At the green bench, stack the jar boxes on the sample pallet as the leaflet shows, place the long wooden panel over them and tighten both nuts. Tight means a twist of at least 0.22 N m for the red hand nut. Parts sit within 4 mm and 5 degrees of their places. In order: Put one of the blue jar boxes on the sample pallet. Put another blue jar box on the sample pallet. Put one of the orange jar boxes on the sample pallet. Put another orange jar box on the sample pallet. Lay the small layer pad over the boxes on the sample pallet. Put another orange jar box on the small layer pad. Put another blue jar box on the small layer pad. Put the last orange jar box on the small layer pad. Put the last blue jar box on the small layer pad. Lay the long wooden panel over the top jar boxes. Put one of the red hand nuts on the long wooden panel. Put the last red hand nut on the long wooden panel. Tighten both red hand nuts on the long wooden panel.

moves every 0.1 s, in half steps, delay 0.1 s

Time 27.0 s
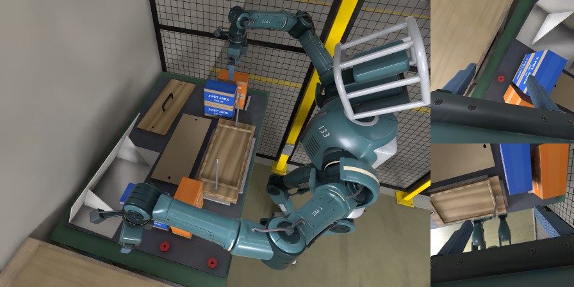C553 R528659468501600500529499596110e594623497 L447671308463593502504499600090e539634287

L484530599500518498500e472498546
L484534597498516498500
L486536595498516498500
L487540587500516498500
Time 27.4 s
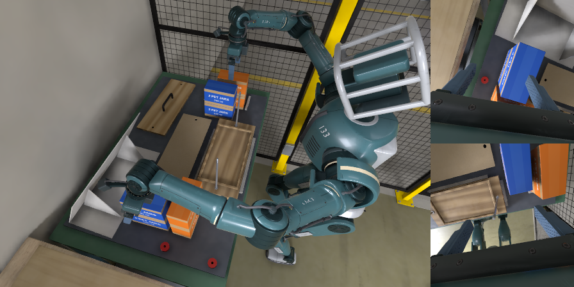C553 R528659468501600500529499596110e594623497 L444679330465594506517500599090e533634297

L488542571500514498500
L492538546500510500500
L496528522500506500500
L499514508
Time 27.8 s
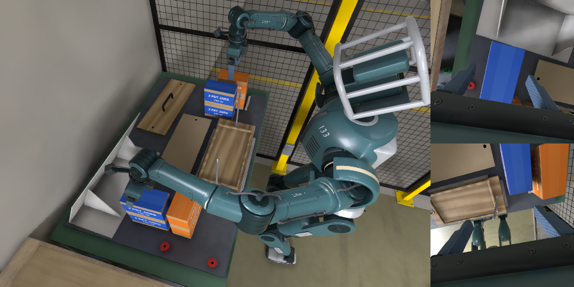C553 R528659468501600500529499596110e594623498 L442687343467594509526500597090e528638307

L500504502500502500500
hold
hold
L500512500
L500526500
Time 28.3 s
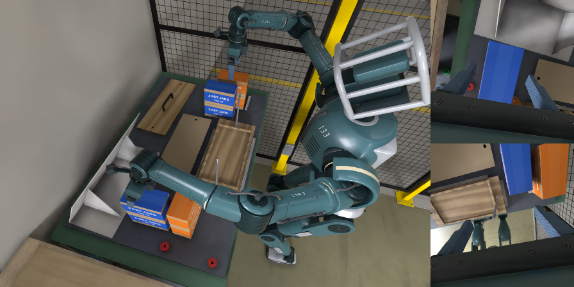C553 R528659468501600500529499596110e594623498 L442688343467594509527500596090e528638307

L500542498
L500550498
L500544500
L500532502
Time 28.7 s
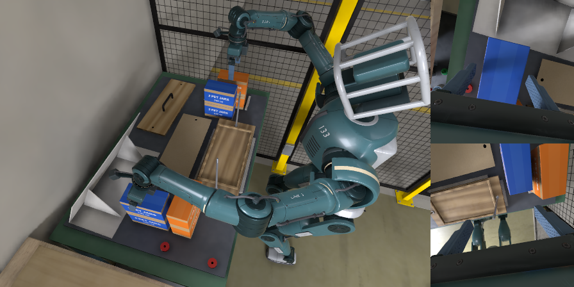C553 R528659468501600500529499596110e594623498 L442696343467594509527500596090e527642306

L500516500
hold
hold
L500500500500500500482
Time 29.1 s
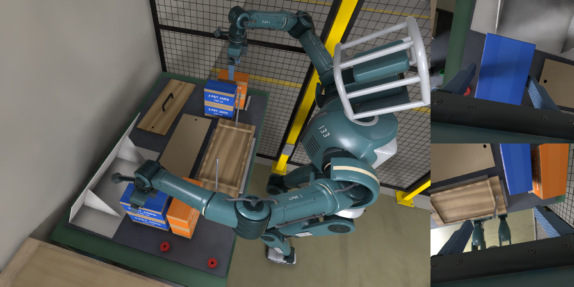C553 R528659468501600500529499596110e594623498 L442700343467594509527500596090e527643305

hold
hold
hold
hold
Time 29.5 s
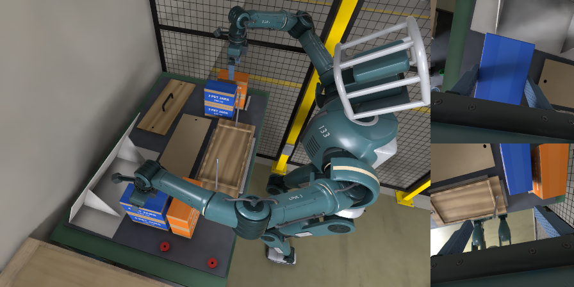C553 R528659468501600500529499596110e594623498 L442700343467594509527500596074e527643305

hold
L500488500
L500476502
L501460510
L502454522
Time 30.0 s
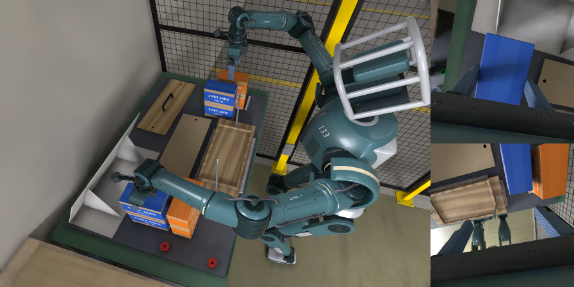C553 R528659468501600500529499596110e594623498 L442698343467594509527500596074e527642305

L502460550
L504472579
L508482595
L516490600e493484560
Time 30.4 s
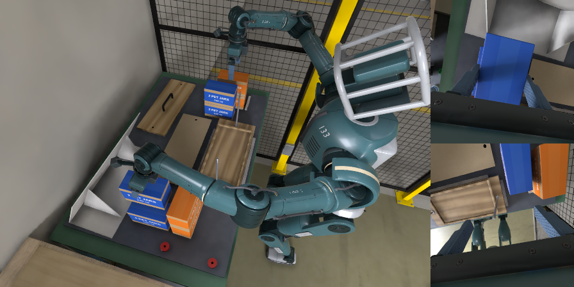C553 R528659468501600500529499596110e594623498 L443689356467594509527500596074e525638315

L524496598
L530496597
L543498592
L555496585
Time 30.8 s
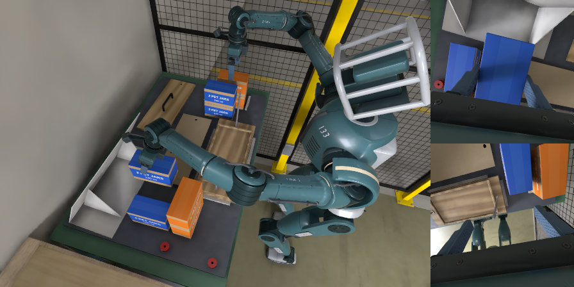C553 R528659468501600500529499596110e594624497 L447689375467594509527500596074e525636324

L567492572
L577492562
L589492547
L594492534500502500500
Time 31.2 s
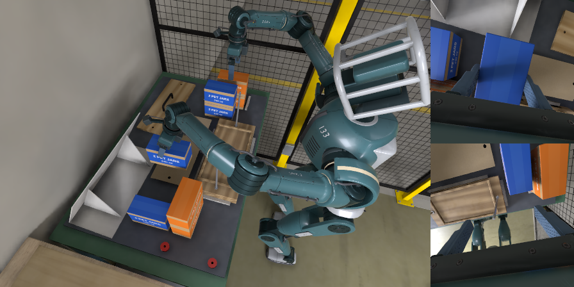C553 R528659468501600500529499596110e594624497 L462687391467594509527500596074e526631328

L597492518e520460476
L602494508
L601498492
L596502482
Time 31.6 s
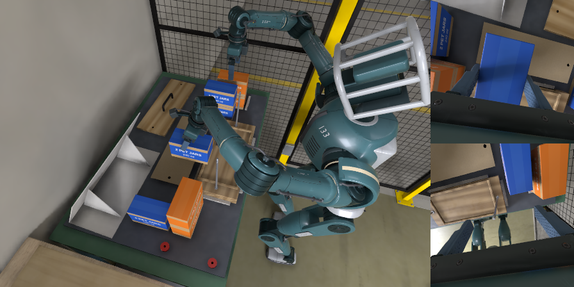C553 R528659468501600500529499596110e594623497 L483686396466594509527501596074e530623323

L584512473500502498500
L573524470
L558540473e508498473
L544552477e501504484
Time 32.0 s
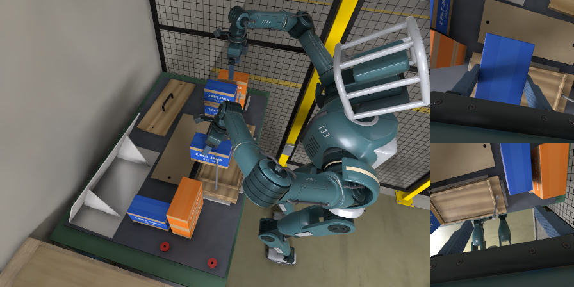C553 R528659468501600500529500596110e594623497 L501688391466594510528500596074e534620314

L528562482e493514493
L517568487e488520501
L508556495
L504534498
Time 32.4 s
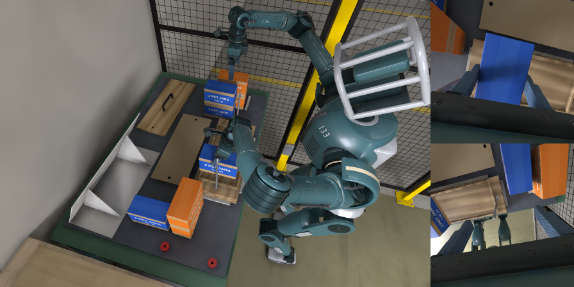C553 R528659468501600500529499596110e594623498 L508701387467594510528500596074e533622312

L502516500
hold
hold
hold
